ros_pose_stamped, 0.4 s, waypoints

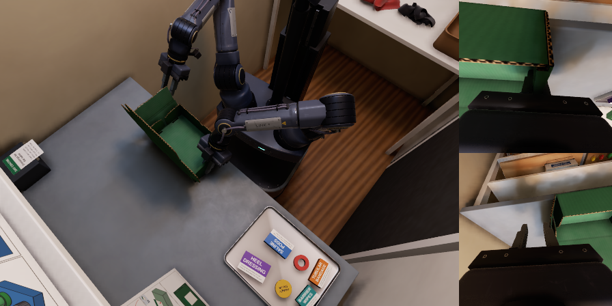R 309 -310 106, 52 -10 -85, 20 98 1, 32. L 460 -31 22, 48 -9 -88, 17 99 -1, 9. Base. Camera 710 237 947, -34 -23 -91, -56 83 0
right_pose: {position: {x: 0.3085, y: -0.3103, z: 0.1064}, orientation: {x: 0.099, y: 0.956, z: -0.023, w: 0.274}}
right_gripper: {position: 0.0322}
left_pose: {position: {x: 0.4602, y: -0.0306, z: 0.0220}, orientation: {x: 0.082, y: 0.965, z: -0.026, w: 0.248}}
left_gripper: {position: 0.0089}
base: {forward: 0.0000, left: 0.0000, turn_left: 0.000}

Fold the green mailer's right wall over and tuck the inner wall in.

right_pose: {position: {x: 0.3321, y: -0.2706, z: 0.1313}, orientation: {x: 0.100, y: 0.959, z: -0.023, w: 0.264}}
right_gripper: {position: 0.0582}
left_pose: {position: {x: 0.4603, y: -0.0309, z: 0.0156}, orientation: {x: 0.090, y: 0.962, z: -0.022, w: 0.258}}
left_gripper: {position: 0.0046}
